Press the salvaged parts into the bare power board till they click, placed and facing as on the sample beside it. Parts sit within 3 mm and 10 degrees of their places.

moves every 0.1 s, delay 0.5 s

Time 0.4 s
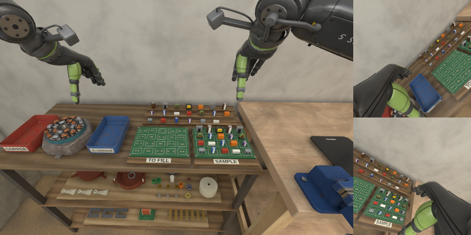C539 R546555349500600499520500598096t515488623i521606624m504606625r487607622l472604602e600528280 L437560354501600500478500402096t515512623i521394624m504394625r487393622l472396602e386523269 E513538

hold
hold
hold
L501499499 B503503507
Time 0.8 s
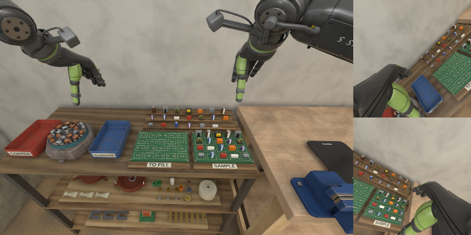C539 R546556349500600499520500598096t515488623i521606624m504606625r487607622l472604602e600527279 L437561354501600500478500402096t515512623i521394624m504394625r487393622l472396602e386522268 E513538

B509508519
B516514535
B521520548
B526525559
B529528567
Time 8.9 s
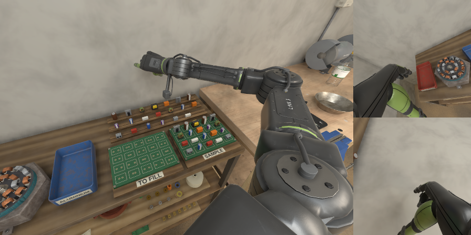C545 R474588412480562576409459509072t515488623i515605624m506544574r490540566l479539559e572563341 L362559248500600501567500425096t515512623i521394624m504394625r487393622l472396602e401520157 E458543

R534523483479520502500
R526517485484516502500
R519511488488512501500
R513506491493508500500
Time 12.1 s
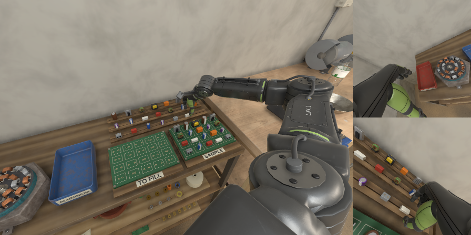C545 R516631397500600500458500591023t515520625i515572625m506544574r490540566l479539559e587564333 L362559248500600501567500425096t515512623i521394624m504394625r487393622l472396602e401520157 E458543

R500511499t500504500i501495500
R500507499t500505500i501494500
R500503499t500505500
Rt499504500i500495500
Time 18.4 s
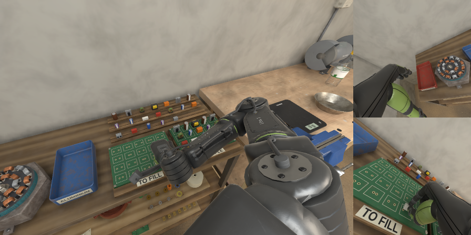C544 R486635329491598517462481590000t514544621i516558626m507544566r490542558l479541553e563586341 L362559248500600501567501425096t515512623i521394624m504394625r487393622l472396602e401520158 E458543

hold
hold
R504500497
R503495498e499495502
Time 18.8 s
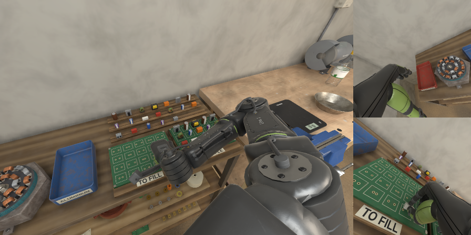C544 R486635328492598517462481590000t515543622i516560627m507544569r490541561l479540556e563585340 L362559248500600501567501425096t515512623i521394624m504394625r487393622l472396602e401520157 E458543

R502496498499500499500t500499500e497495503
Rt500504498i501493498
hold
Rt501507498m500500499r500500499l500500499
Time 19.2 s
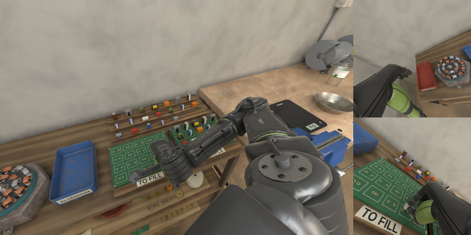C545 R486634328492598517462482590000t515543622i516559626m507544570r490541562l479540557e563585340 L362559248500600501567500425096t515512623i521394624m504394625r487393622l472396602e401520157 E458543

Rt501507498i501493498m500500498r500500498l500500498
Rt501508497i502491497m500500497r500500497
Rt501508497i502489496m500500497l500501498
R501499500497500499500m500500497r499501498l500501498
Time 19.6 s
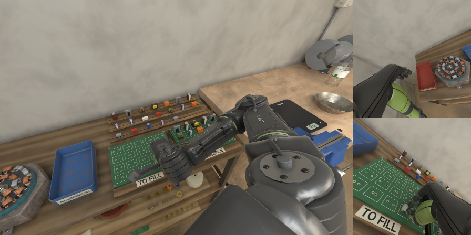C545 R486633327493599516461483591000t515539623i516555625m507544570r490541562l479540557e562584341 L362559248500600501567500425096t515512623i521394624m504394625r487393622l472396602e401520157 E458543

R501499499495499498500t500503499i501494498
R502499499495499497500m499500500l500499500
R502498499495499497500t500504499i501492498m500500501
R501499499494499498500t500506498i501491497
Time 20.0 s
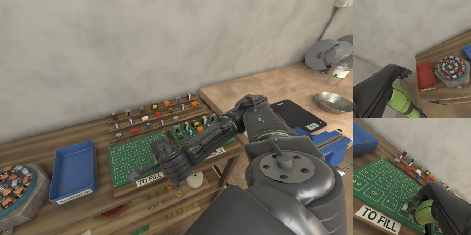C545 R486633327494599515461483591000t515541622i516555626m507544568r490541561l479540555e562584341 L362559248500600501567500425096t515512623i521394624m504394625r487393622l472396602e401520157 E458543

R501499500494499498500t501504499i502488496m500500499l501501499
R502499500495499497500t501505498i502488495r500500499
R502500499495499497500t501506498i502488495m500500498
R501500499t501508497m500501498r500501498l500501499
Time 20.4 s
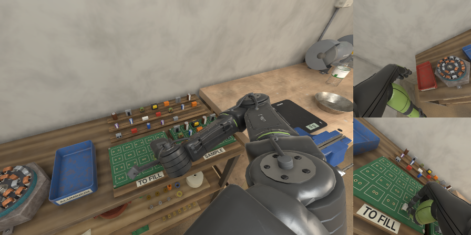C545 R487633327496599510460489591000t515541622i517556626m506544566r490542559l478541553e563582341 L362559248500600501567500425096t515512623i521394624m504394625r487393622l472396602e401520157 E458543

Rt500499502i499504501m500499509r500498508l500498507
hold
Rt500501501
Ri500501500
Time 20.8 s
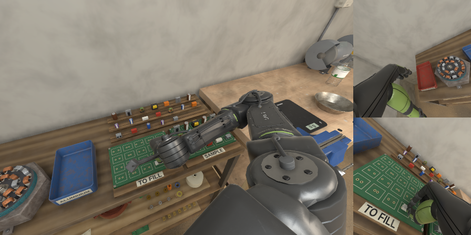C545 R487632327500600502459498591000t516541622i517552625m506544566r490542559l479541553e564580341 L362559248500600501567500425096t515512623i521394624m504394625r487393622l472396602e401520157 E458543

Rt501505498i501494498m500501499r500500499l501500499
Rt501512495i502487495m500500497r500500497l501500497
R501502500t502521491i504478490
R501503500t503524488i505476487m500500497r500500497l501500497
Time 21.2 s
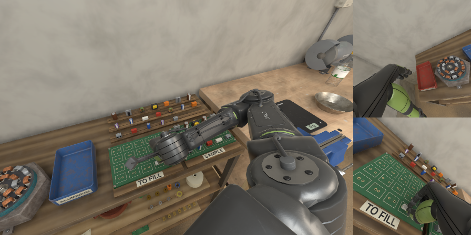C545 R487632327501600500458501591000t515540624i517554625m506543572r490540564l478539558e564579342 L362559248500600501567500425096t515512623i521394624m504394625r487393622l472396602e401520157 E458543

R501503500m500500497r500500497
R501504501m500500497l501501498
R500506501m500500497r500500497l500500498
R501507501m500500497l500500498
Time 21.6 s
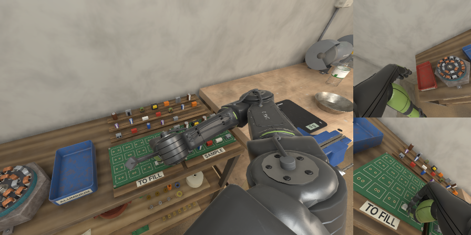C545 R487632327501600500458501591000t516542624i517553625m506544573r490540565l479539558e564579342 L362559248500600501567500425096t515512623i521394624m504394625r487393622l472396602e401520157 E458543

Rm500500497r500501497l500500498
Rm500500497l500501498
Rm500500497r500501498
Rt500501500i499503501m500500509r500500508l500499507
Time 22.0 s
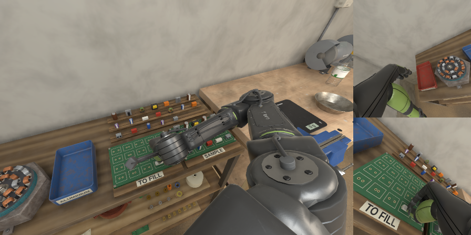C545 R487632327501600500458501591000t515542623i517551624m506543569r490540561l479539555e564580342 L362559248500600501567501425096t515512623i521394624m504394625r487393622l472396602e401520157 E458543

Rt501511496i501493497m500500508r500500506l501499506
R500505503t503521491i503484492m500500503r500501502l500500502
R499504504t504525489i504480490m500500497r500500497l501501497
R499504506t503520492i503487494r500500497
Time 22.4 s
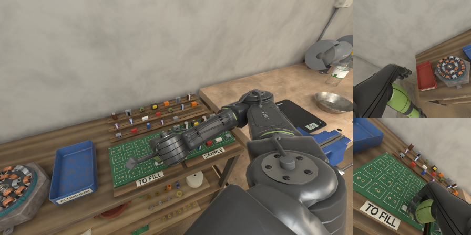C544 R486633327501600500458501591000t515542623i517550623m506544566r490541558l479540553e564580342 L362559248500600501567501425096t515512623i521394624m504394625r487393622l472396602e401520158 E458543

R499505506t502514495i501493497m500500497r500500497l501501498
R499508505t501510497i498498499m500501498l500501499
R499511504t501508498i495502501m500501500r500501500
R500513505i498501500r500500502l500500501
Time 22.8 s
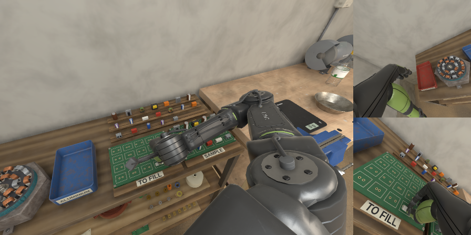C544 R487633327501600499458501591000t514540624i517550623m506543572r490541563l479539558e564580342 L362559248500600501567501425096t515512623i521394624m504394625r487393622l472396602e401520158 E458543

R501515505m500500502l500499502
R502517506
R501518506i500499500r500500501
Rm500500501
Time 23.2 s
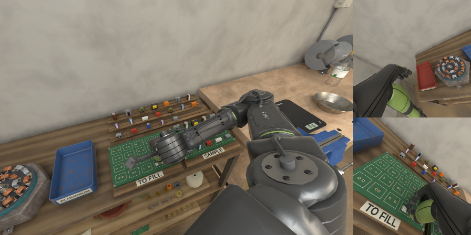C544 R486633328501600499458501591000t513538624i519548623m506544567r490541559l479540554e563580342 L362559248500600501567501425096t515512623i521394624m504394625r487393622l472396602e401520158 E458543

R501515507
R502511508
R502508507
R501504507
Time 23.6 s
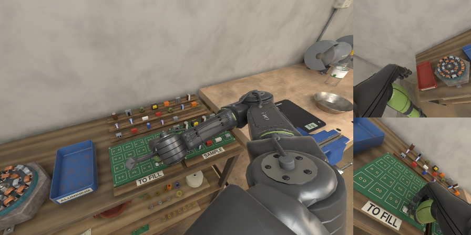C544 R485634328501600499457501590000t512537625i517550623m506544569r490541561l479540556e563580343 L362559248500600501567501425096t515512623i521394624m504394625r487393622l472396602e401520159 E458543

R500503506
R500503505
hold
Rt502511497
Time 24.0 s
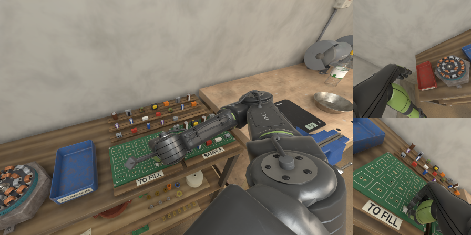C544 R486634328501600499457502591000t512536625i517549624m506544570r490541562l478540556e563580343 L362559249500600501567501425096t515512623i521394624m504394625r487393622l472396602e401520159 E458543

hold
R500503504
R500501504
R500498504
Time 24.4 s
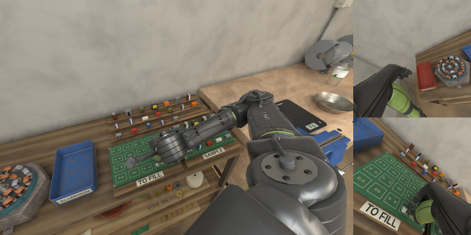C544 R486633328502600499458502591000t514536625i517549624m506544570r490541562l478540556e564580342 L362559248500600501567501425096t515512623i521394624m504394625r487393622l472396602e401520158 E458543

R500496503
R501495501t502510497m500500499
R502495499r500500499
R502495498t501504499i500501500l500501499
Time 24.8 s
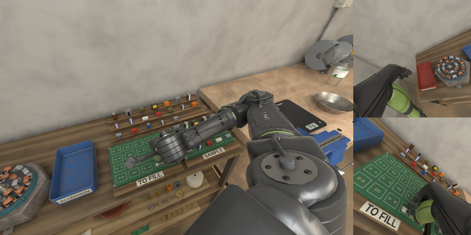C544 R486633328502600499458502591000t514536625i517549624m506544570r490541562l478540556e564580342 L362559248500600501567501425096t515512623i521394624m504394625r487393622l472396602e401520158 E458543

Ri500499500m500500499
Ri500499500
hold
Rt501504499
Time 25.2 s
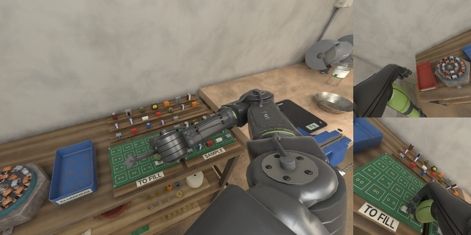C545 R486631327502600499458501591000t514540624i517551624m506544569r490541562l478540556e564580341 L362559248500600501567500425096t515512623i521394624m504394625r487393622l472396602e401520157 E458543

Ri500498499 B497499500
B486494501
B471488502
R506498498500500501500 B461483503
R508498497 B459483504
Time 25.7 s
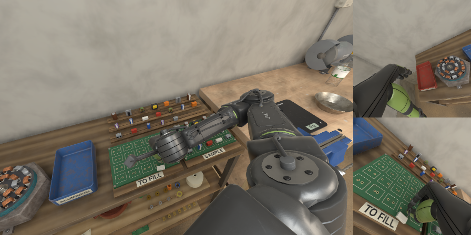C545 R487630327501600500458501591000t514541624i517553625m506544568r490541561l478541555e564579342 L362559248500600501567500425096t515512623i521394624m504394625r487393622l472396602e401520157 E458543

B467486503
B482493501
hold
hold
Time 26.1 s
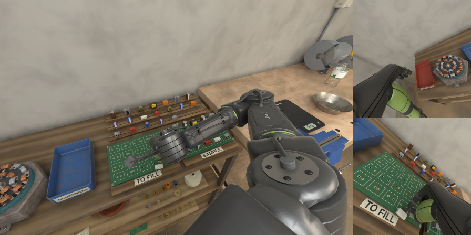C545 R488631326502600499458501591000t514541624i517552625m506544568r490541561l478541555e567579340 L363560247501600500567499425096t515512623i521394624m504394625r487393622l472396602e405520155 E459543

hold
hold
hold
hold
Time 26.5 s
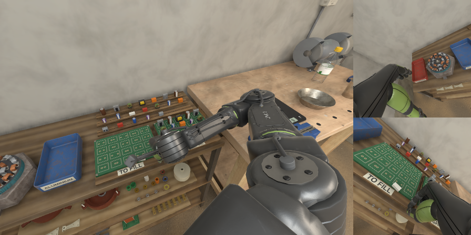C544 R485630328500600500458500591000t514541624i517552625m506544568r490541561l478541555e560580344 L361557248499600501567502425096t515512623i521394624m504394625r487393622l472396602e397520159 E458543

hold
hold
hold
R500498500500498500500
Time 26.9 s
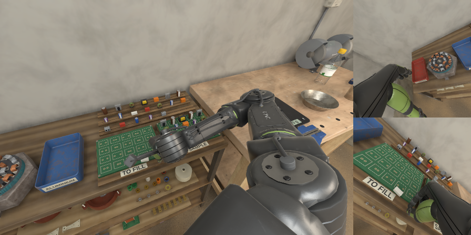C545 R487631327501600499458501591000t514541624i517552625m506544568r490541561l478541555e566579341 L362560248501600500567500425096t515512623i521394624m504394625r487393622l472396602e403520156 E458543

R501496499500495500500t501500499i500502500m500500501l501499501
R501496499500490500500t501488501i499513502m500500502r500500502l500500502
R500497500500486500500t501478500i499522501r499501503l500500503
R499498500500480500500t501478500i499522500m500500502r499501503
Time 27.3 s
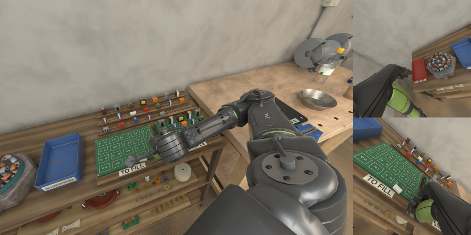C545 R486631327501600499458501591000t514541624i517552625m506544568r490541561l478541555e564579342 L362559248500600501567501425096t515512623i521394624m504394625r487393622l472396602e401520157 E458543

R498499501500475500500m500500502r500500502
R497499501500470500500m500500504
R497498500500466500500r500499501l500499501
R497498500500462501500r500499501
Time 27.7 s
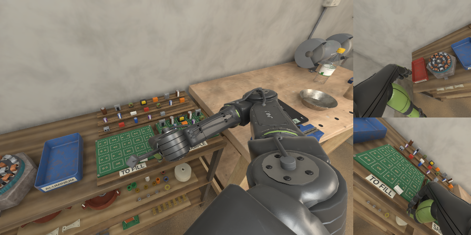C545 R486630327501600499451501587000t515539624i516556625m506544569r490541561l479540556e566578341 L362559248500600501567500425096t515512623i521394624m504394625r487393622l472396602e401520157 E458543

R497499501500461501500
R497499501500461500500r500500501l501500501
R496499500500461500500r500500501l501500501
R496499501500462500500
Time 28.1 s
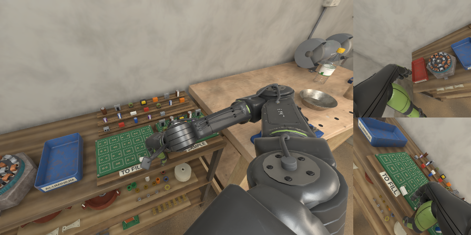C545 R485630327502600500423502564028t515517624i515577625m506544572r490541564l478540558e575573339 L362559248500600501567500425096t515512623i521394624m504394625r487393622l472396602e401520157 E458543

R496499500500462500500
R496500499500461500500e480501510
R496500499500460500500
R496499500500459500500
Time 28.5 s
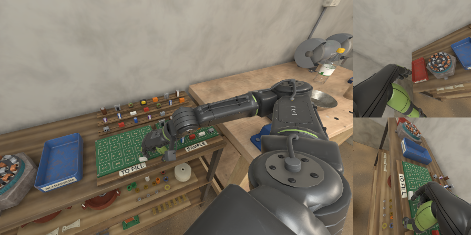C545 R483629327502600500401502513029t515517624i515578625m506544574r490540565l478539559e580568337 L362559248500600501567500425096t515512623i521394624m504394625r487393622l472396602e401520157 E458543

R496499499499459500500
R496500499499460500500
R496501499500460499500
R496500500500460497500e454502509
